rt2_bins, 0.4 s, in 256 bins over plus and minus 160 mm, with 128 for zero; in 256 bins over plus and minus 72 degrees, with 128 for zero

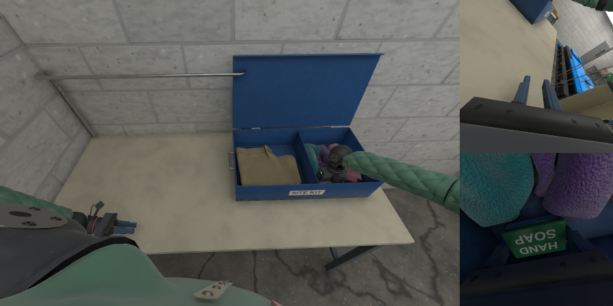R 767 -244 23, -16 -6 -98, 38 -93 0, 99. L 268 509 51, 36 -87 -33, -74 -48 47, 26. Base. Head 20 49. Camera 135 31 861, 61 22 -76, 34 -94 0

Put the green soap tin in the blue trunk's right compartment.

0 128 128 130 128 128 128 0 128 128 128 128 128 128 195 128 128 128 128 128
